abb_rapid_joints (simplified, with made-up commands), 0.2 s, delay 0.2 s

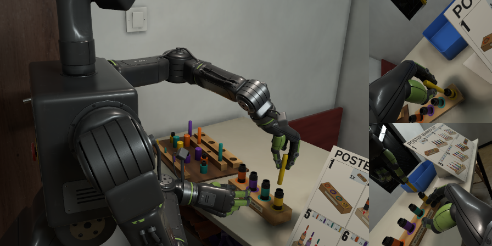R joints 18 0 -75 97 120 94 -21, 431 66 849, 88 39 -28, 41 -91 1, 32, tips 15 23 124, 23 70 126, 6 71 125, -10 40 66, -21 39 60. L joints 90 22 -94 98 54 -79 81, 538 33 930, -2 1 -100, -100 -1 2, 2, tips 15 -38 124, 25 -58 126, 6 -53 125, -10 -43 56, -22 -42 51. Torso joints 391. Base. Camera -63 -747 1405, 35 87 -36, 93 -37 2
T_ROB_R: MoveAbsJ [18.2,0.0,-74.9,97.0,119.8,94.2,-21.0], v10, fine, tool0;
T_ROB_R: g_MoveTo 32.2;
T_ROB_R: Set_thumb [15.0,23.3,124.3];
T_ROB_R: Set_index [23.4,70.4,125.6];
T_ROB_R: Set_middle [6.0,70.5,125.5];
T_ROB_R: Set_ring [-9.9,40.1,66.4];
T_ROB_R: Set_little [-21.3,39.0,59.7];
T_ROB_L: MoveAbsJ [90.1,22.5,-94.1,97.8,53.6,-79.0,80.8], v10, fine, tool0;
T_ROB_L: g_MoveTo 2.2;
T_ROB_L: Set_thumb [14.9,-38.3,123.9];
T_ROB_L: Set_index [25.0,-57.8,125.7];
T_ROB_L: Set_middle [6.4,-53.1,124.8];
T_ROB_L: Set_ring [-9.9,-43.3,55.8];
T_ROB_L: Set_little [-21.7,-41.6,50.8];
Set_torso [391.4];
Set_base [0.0,0.0,0.0];

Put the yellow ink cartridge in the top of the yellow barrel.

T_ROB_R: MoveAbsJ [18.2,0.0,-74.8,97.1,119.8,94.2,-21.1], v10, fine, tool0;
T_ROB_R: g_MoveTo 32.3;
T_ROB_R: Set_thumb [15.1,23.0,124.3];
T_ROB_R: Set_middle [6.0,70.7,125.6];
T_ROB_R: Set_ring [-9.9,40.1,66.5];
T_ROB_R: Set_little [-21.1,39.0,60.2];
T_ROB_L: MoveAbsJ [88.9,21.8,-94.5,97.3,52.2,-78.4,81.6], v30, fine, tool0;
T_ROB_L: g_MoveTo 0.0;
T_ROB_L: Set_thumb [16.3,-51.2,118.6];
T_ROB_L: Set_index [22.0,-46.6,121.6];
T_ROB_L: Set_middle [6.3,-49.7,123.3];
T_ROB_L: Set_ring [-10.0,-43.5,55.6];
T_ROB_L: Set_little [-21.3,-41.2,50.8];
Set_base [-0.1,0.1,0.0];
